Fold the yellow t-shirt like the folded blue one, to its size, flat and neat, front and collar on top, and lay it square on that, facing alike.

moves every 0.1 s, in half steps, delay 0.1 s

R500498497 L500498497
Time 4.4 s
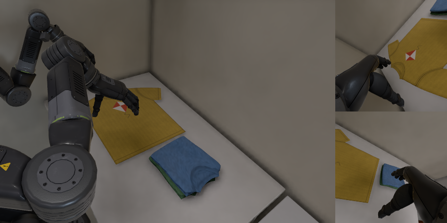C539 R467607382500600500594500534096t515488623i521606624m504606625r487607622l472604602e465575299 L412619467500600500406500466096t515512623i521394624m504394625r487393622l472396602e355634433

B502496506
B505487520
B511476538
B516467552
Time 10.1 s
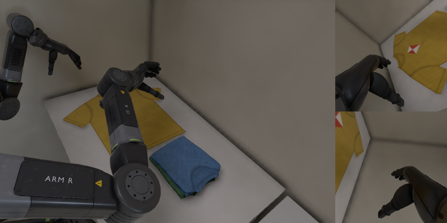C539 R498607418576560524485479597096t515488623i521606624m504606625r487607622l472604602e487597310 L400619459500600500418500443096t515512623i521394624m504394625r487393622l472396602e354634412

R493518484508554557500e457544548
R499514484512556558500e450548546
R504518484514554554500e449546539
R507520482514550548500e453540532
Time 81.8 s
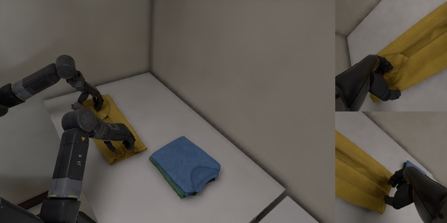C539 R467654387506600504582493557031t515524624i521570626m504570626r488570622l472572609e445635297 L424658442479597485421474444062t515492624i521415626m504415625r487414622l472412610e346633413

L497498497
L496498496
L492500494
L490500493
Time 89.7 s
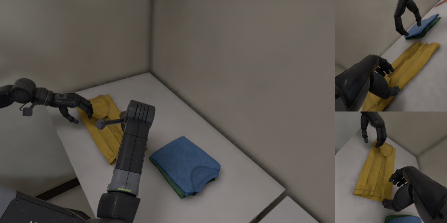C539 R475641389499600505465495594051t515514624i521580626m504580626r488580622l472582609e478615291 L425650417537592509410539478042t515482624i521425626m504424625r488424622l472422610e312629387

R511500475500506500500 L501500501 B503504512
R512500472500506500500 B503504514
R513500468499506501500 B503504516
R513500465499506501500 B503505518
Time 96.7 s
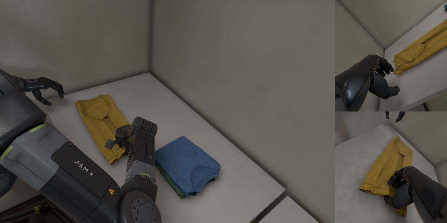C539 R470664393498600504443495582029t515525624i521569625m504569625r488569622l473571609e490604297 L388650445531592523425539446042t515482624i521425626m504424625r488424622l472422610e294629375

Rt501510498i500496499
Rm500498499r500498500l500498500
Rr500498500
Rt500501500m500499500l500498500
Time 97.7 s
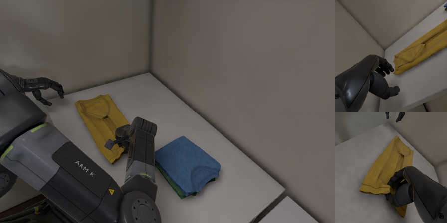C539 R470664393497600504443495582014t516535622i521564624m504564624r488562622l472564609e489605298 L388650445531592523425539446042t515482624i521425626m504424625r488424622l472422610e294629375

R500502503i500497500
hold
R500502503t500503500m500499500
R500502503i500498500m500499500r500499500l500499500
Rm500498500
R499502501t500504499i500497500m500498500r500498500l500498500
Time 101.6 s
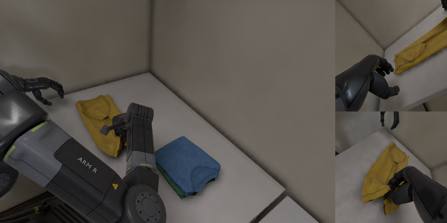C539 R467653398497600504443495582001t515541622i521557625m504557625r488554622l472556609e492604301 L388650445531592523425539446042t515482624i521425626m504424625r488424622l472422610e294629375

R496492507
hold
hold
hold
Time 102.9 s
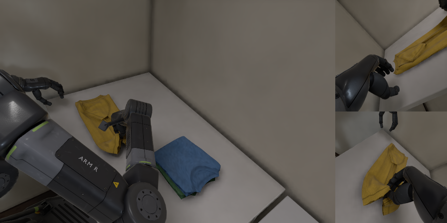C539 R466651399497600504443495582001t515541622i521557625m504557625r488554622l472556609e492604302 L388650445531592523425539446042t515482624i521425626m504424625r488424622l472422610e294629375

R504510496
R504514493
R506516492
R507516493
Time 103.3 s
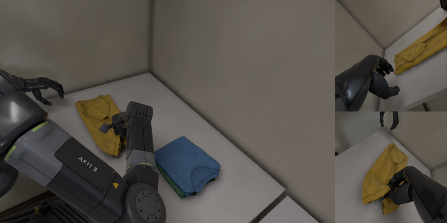C539 R467654398497600504443495582001t515541622i521557625m504557625r488554622l472556609e491604301 L388650445531592523425539446042t515482624i521425626m504424625r488424622l472422610e294629375

R509516494
R506518494
R504520496
R504518496
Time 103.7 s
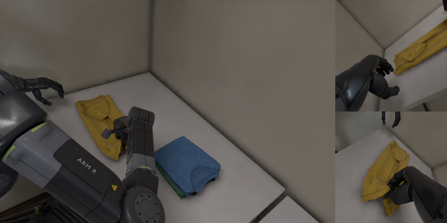C539 R468658396497600504443495582001t515541622i521557625m504557625r488554622l472556609e491604299 L388650445531592523425539446042t515482624i521425626m504424625r488424622l472422610e294629375

R504518496
R504518496
R503518497
R503518500
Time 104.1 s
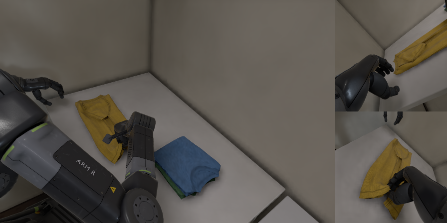C539 R469661395497600504443495582001t515541622i521557625m504557625r488554622l472556609e490604298 L388650445531592523425539446042t515482624i521425626m504424625r488424622l472422610e294629375

R501514501
R500508500
R501504499t500501500i500498500r500501500l500501500
Rt500495501i500502500m500503500r500505500l500505500
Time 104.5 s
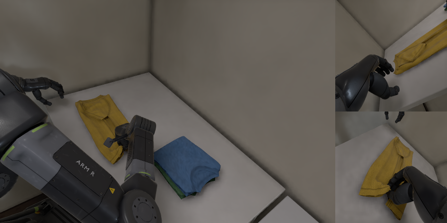C539 R469664394497600504443495582001t515541622i521557625m504557625r488554622l472556609e489605298 L388650445531592523425539446042t515482624i521425626m504424625r488424622l472422610e294629375

R501502499t500492502i500504501m500504501r500508500l501507500
R503502497t500491502m500504501l500506500
Rt500491502i500506501m500505501r500506500l500506500
R504502499t500496500m500503500r500503500l500503500
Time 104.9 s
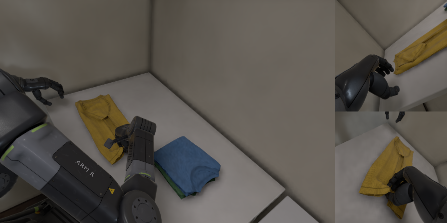C539 R470664394497600504443495582013t515533624i521561625m504561625r488561622l472563609e490604298 L388650445531592523425539446042t515482624i521425626m504424625r488424622l472422610e294629375

Rt500495500i500508500m500506500r500505500l500505500
R503500497t500499500i500505500m500503500r500501500l500502500
Rt500495500i500509500m500507500r500505500l500506500
R501500499t500497500i500506500m500505500r500503500l500503500
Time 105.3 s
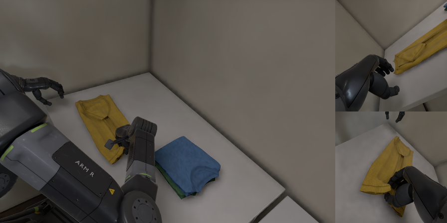C539 R470664393497600504443495582023t515528624i521567625m504566625r487566622l472568609e490604297 L388650445531592523425539446042t515482624i521425626m504424625r488424622l472422610e294629375

R503500500t500494500i500509500m500506500r500506500l500506500
R504500499t500497500i500505500m500502500r500503500l500503500
Rt500493500i500508500m500504500r500506500l500505500
R501500499i500505500m500502500r500503500
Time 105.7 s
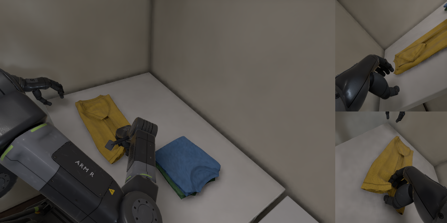C539 R471664392497600504443495582035t515524624i521576625m504572625r487571622l472574609e490603297 L388650445531592523425539446042t515482624i521425626m504424625r488424622l472422610e294629375

R501500499t500491500i500506500m500505500r500505500l500505500
R501500499t500492500r500504500
Rt500493500r500503500
R501500501i501500500
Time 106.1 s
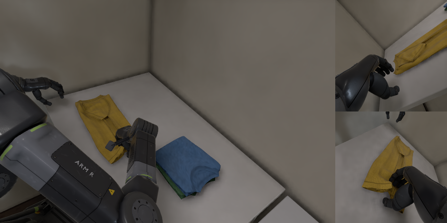C539 R471664392497600504443495582049t515515624i521582625m504577625r487577622l472579610e490603296 L388650445531592523425539446042t515482624i521425626m504424625r488424622l472422610e294629375

Rt501500500i500501500r500499500l501499500
Rt500508500i500497500m500499500r500497500l501497500
Rt501513499i499495500m500497500r500497500
R500496503i500495500
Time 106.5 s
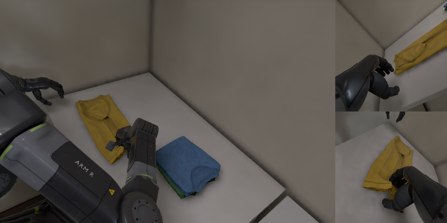C539 R471664391497600504443495582043t515520624i521580625m504576625r487575622l473577610e490603296 L388650445531592523425539446042t515482624i521425626m504424625r488424622l472422610e294629375

R500490503t500507499i500496500m500497500r500497500l500498500
R501478501499502499500t500502500i500497500m500497500r500496500l500496500
R501470501t499500500r500496500
R503468503499504499500t499490501i500501500m500504500r500505500l500505500
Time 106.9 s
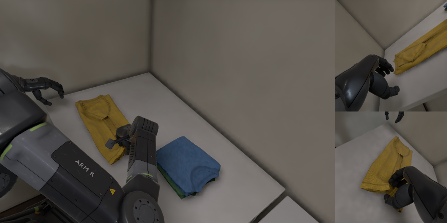C539 R471661391498600504443496582033t516526623i521575625m504572625r487571622l473573610e491601296 L388650445531592523425539446042t515482624i521425626m504424625r488424622l472422610e294629375

R503468503
R504470501499504501500
R506470503499504501500t500498500
R510470504500504500500
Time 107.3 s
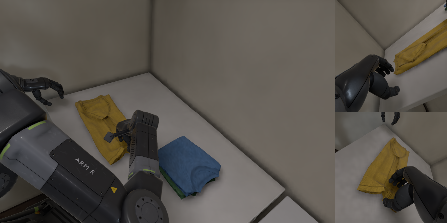C539 R472654391498600503446496584045t515517624i521577625m504577625r487577622l473579610e493598295 L388650445531592523425539446042t515482624i521425626m504424625r488424622l472422610e294629375

R511470506500504500500
R514472506500504500500
R516472507500506500500
R513478507
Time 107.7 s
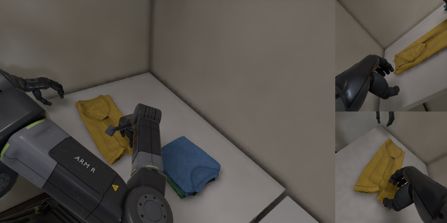C539 R475648392498600503449496586045t515517624i521577625m504577625r487577622l473579610e494595295 L388650445531592523425539446042t515482624i521425626m504424625r488424622l472422610e294629375

R511484506
R507492504500502500500
hold
hold
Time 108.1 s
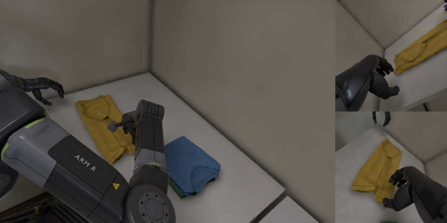C539 R477646393498600504450496587045t515517624i521577625m504577625r487577622l473579610e495594295 L388650445531592523425539446042t515482624i521425626m504424625r488424622l472422610e294629375

hold
R499500507
R496500510 B499498498
R493498516497498500500 B499496496
R490498518 B498494494
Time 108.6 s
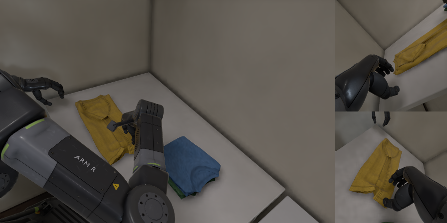C539 R476646393498600503450497587045t515517624i521577625m504577625r487577622l473579610e495596295 L388650444531592522425539447042t515482624i521425626m504424625r488424622l472422610e295629375

R487500524500496500500 B497493493
R483500528 B497491491
R477498534500496500500 B497490489
R476500538500494500500 B496489488
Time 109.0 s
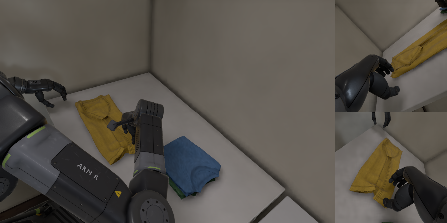C539 R476646393498600503450497587045t515517624i521577625m504577625r487577622l473579610e495601296 L393650441532592522423539449042t515482624i521425626m504424625r488424622l472422610e298629374

R477500542500494500500 B495488487
R474500545500494500500 B495486486
R471498545500494500500 B495485485
R471498548500494500500 B494485484
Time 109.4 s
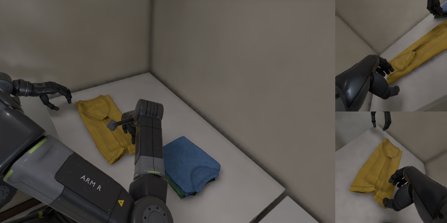C539 R476646393498600503450497586045t515517624i521577625m504577625r487577622l473579610e496607296 L400650436533592520421539452042t515482624i521425626m504424625r488424622l472422610e302629372

R470500549500494500500 B494485484
R469498551500492500500 B494484484
R469498551500492500500 B494484484
R469498551501494501500 B494485484
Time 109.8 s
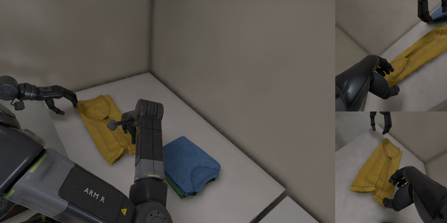C539 R476646393498600502449497586045t515517624i521577625m504577625r487577622l473579610e496612297 L409650429534592519419539456042t515482624i521425626m504424625r488424622l472422610e307629370

R470500549500494500500 B495485484
R470500546501494499500 B495485484
R471498545500494500500 B495486485
R474498542500494500500 B495487486
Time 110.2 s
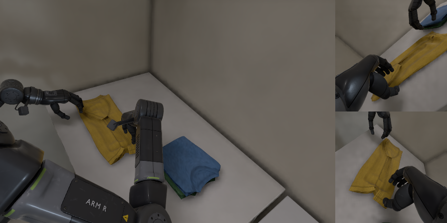C539 R476646394498600503450497586045t515517624i521577625m504577625r487577622l473579610e496614298 L416650422535592517417539459042t515482624i521425626m504424625r488424622l472422610e312629368

R476498538500494500500 B496488488
R479500535 B496489489
R483500531500496500500 B496491490
R486500525 B497492492
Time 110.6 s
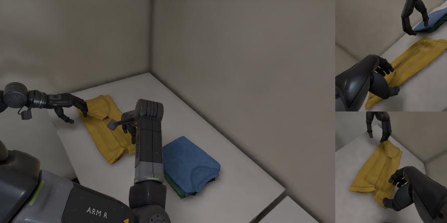C539 R476646394498600502450497586045t515517624i521577625m504577625r487577622l473579610e495615298 L422650417535592516416539462042t515482624i521425626m504424625r488424622l472422610e316629367

R487498521 B498494494
R491498517501498501500 B498495495
R496500510 B499497496
hold
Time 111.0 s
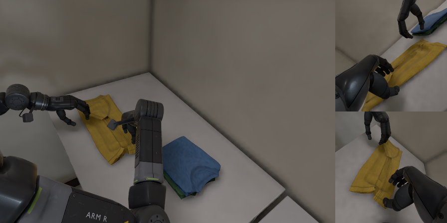C539 R476646393498600503450496586045t515517624i521577625m504577625r487577622l473579610e495616298 L424650414535592515415539464042t515482624i521425626m504424625r488424622l472422610e317629366

hold
R500498503
hold
hold
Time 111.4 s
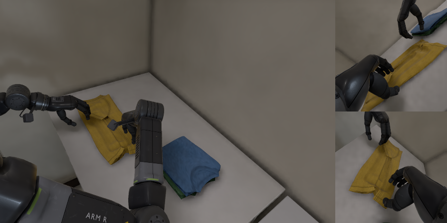C539 R476646394498600503450496586045t515517624i521577625m504577625r487577622l473579610e495616298 L424650414535592515415539464042t515482624i521425626m504424625r488424622l472422610e317629366

hold
L504498496499504501500
R504500501 L507496493500506503500
R506500503 L511492489500510503500
R507500504499498501500 L513492485500514506500
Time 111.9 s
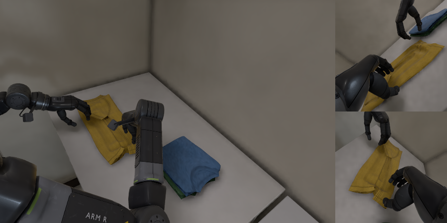C539 R477646394498600503450496586045t515517624i521577625m504577625r487577622l473579610e495615298 L425649413535593514413537467042t515482624i521425626m504424625r488424622l472422610e318629368

R507500504 L517492480499518507500
R508500506499498501500 L520490478500522508500
R508500506 L524490473500526508500
R510502507500498503500 L526492472500528508500i500499500r500499500
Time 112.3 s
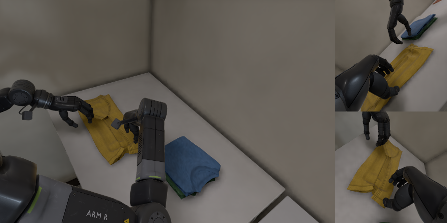C539 R478646395497600502448497586045t515517624i521577625m504577625r487577622l473579610e496615300 L429648408531595509407532481042t515482624i521425626m504424625r488424622l472422610e320629378

R510504507 L528492472500528508500
R511502506499498501500 L528492472501528510500
R510502504499498501500 L526494472503528509500
R507504504499498501500 L526496472503530509500
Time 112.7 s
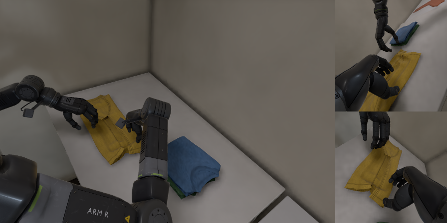C539 R480647396495600501447496585045t515517624i521577625m504577625r487577622l473579610e496614301 L434647402526597504403526501043t515482624i521424626m504424625r487424622l472422610e326630389

R506506503499498501500 L526496475503530509500
R506504503499498501500 L526496475503528509500
R506504503499498501500 L526498475503528509500
R504504501 L526498475504528507500t500501500m500499500l500499500
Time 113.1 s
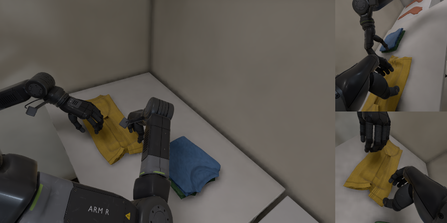C539 R481648397494600500446497584045t515517624i521577625m504577625r487577622l473579610e496614302 L439646396520598502404519521043t515482624i521424626m504424625r487423622l472422610e334630399

R501504501499498501500 L524500479504528507500e545502526
R501504501 L524500479506528506500
R501506501500498503500 L524502479506528506500
R501506501 L524504479506528506500i500499500r500499500
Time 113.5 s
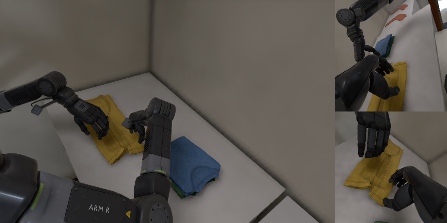C539 R482650397493600499445497583045t515517624i521577625m504577625r487577622l473579610e496614303 L444647392516599502410513541044t515483624i521424626m504423625r487423622l472421610e344630404

R500508500 L526508480506528506500
R500508500500498500500 L527510482507526504500
R500510500499498501500 L526512483507526504500
R500510500499498501500 L524514485506526503500
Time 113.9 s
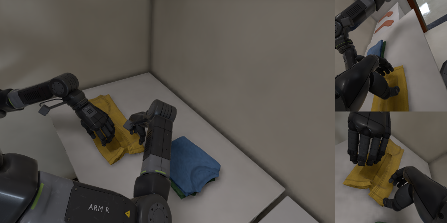C539 R482652398492600499444496583045t515517624i521577625m504577625r487577622l473579610e495614304 L450649389513599504419508559044t515483624i521423626m504423625r487423622l472421610e354629408

R500510500 L524516485506528503500
R500510500501498501500 L524518485506528503500
R500510500 L523516489506524503500
R500510500t500499500 L520514492506522503500
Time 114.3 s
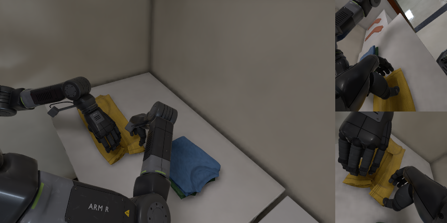C539 R482654398491600499443496582045t515517624i521577625m504577625r487577622l473579610e494615304 L455653386511599506432503573044t515483624i521423626m504423625r487423622l472421610e362628410

R497508500499498501500 L516512493504518501500
R497506500 L513510493503514500500t500501500m500499500
R497502500 L509508494503512500500
R499502499 L507506496503508500500
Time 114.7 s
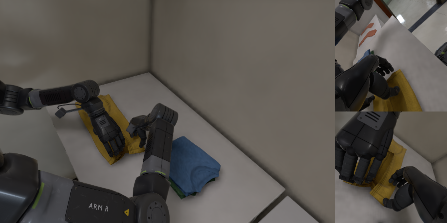C539 R482656398490600498442496582045t515516624i521577625m504577625r487577622l473579610e494615305 L458656385511599508441500581045t515483624i521423626m504423625r487423622l472421610e367627411

hold
L500500497501502499500
L499498499
L497498500500500500500
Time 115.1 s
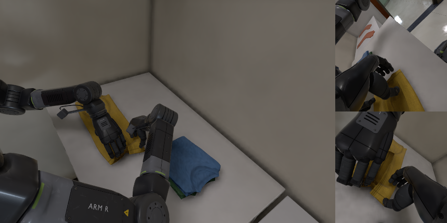C539 R482656398490600498443496582045t515516624i521577625m504577625r487577622l473579610e494615305 L458657384511599508443500582046t515484624i521423626m504423625r487423622l472421610e368627411

hold
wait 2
R497496497 L497498497
hold
hold
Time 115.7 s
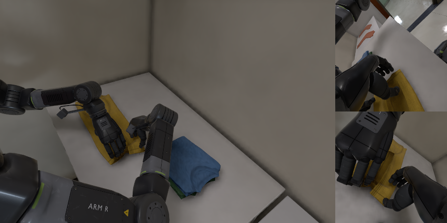C539 R482656398490600498443496582045t515516624i521577625m504577625r487577622l473579610e494615304 L458656384511599508443500582046t515484624i521423626m504423625r487423622l472421610e368627411

hold
R497502500 L499502501
R497508500 L499506501
R497512500 L497512500
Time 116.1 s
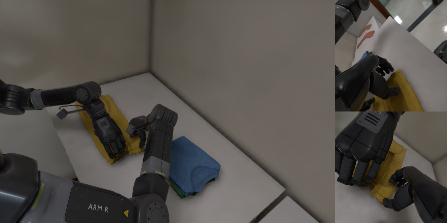C539 R482657398490600498443496582045t515516624i521577625m504577625r487577622l473579610e494616304 L458657385511599508443500582046t515484624i521423626m504423625r487423622l472421610e367627411

R497514500 L499516499
R496516501 L499518501
R496518501 L499516501
R496516501 L499516501
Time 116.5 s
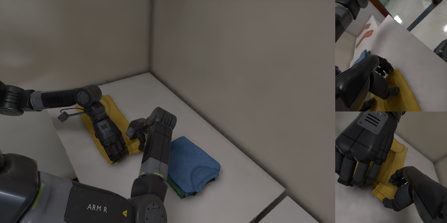C539 R481661398490600498442496582045t515516624i521577625m504577625r487577622l473579610e492617305 L458661385511599508443500582046t515484624i521423626m504423625r487423622l472421610e367628410

R499516501 L499516499
R499514501 L500514500
R497510500 L500510500
hold
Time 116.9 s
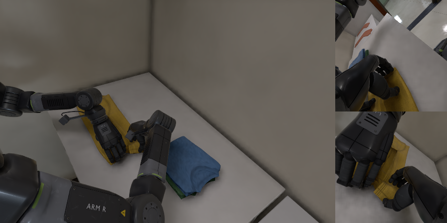C539 R481663398490600499443496582046t515516624i521577625m504577625r487577622l473579610e492617305 L458664385511599508443500582046t515484624i521423626m504423625r487423622l472421610e366628409

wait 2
Rt501502500i500499500m500499500r500499500l500499500 Lt500499500i500501500r500502500l501501500
R497504500t501505500i500498500r500494500l500495500 L499502501t501495500i500503500m500501500r500506500l501506500
Rt501509500i500496500m500498500 L497502503t501490499i500506499m500502500
Rt501511499i500495500m500498500l500496500 Lt501489499i500506499m500503500r500504500
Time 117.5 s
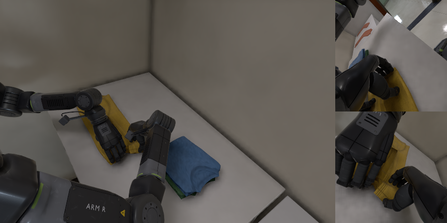C539 R481664399491600498443496582043t514517624i521575625m504576625r487574622l473576610e492617305 L458664385511599508443500582043t515482624i521425626m504423625r487427622l473425610e366628410

Rm500497500r500497500l500497500 Lt501493499m500503499r500503500l500503500
Rl500497500 Lm500502500r500503500
R499502501t501500500r500499500l500499500 Lt501500500i500499500r500501500l500501500
Rt500497501i500501500r500502500l500502500 L497502500t500502501r500498500l500498500
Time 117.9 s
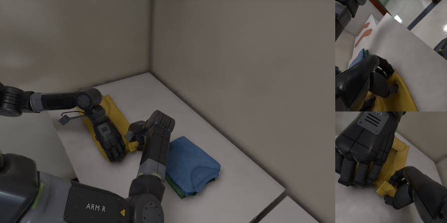C539 R481664399491600498442496582031t515526623i521571625m504573625r487570622l473572610e491618305 L458664385511599508443500582032t515475623i521430625m504426625r487431622l473429610e366628410

Rt500495501i500502500r500503500l500503500 Lt500503501i500498501r500496500l500496500
R497502500t499495501r500503500 L497502503t500504501
Rt499497501m500501500r500499500l500499500 Lt500502500i500500501m500502500r500499500l500500499
Rt500503500i500498500m500499500r500495500l500495500 Lt501497500i500502500m500501500r500505500l500505499
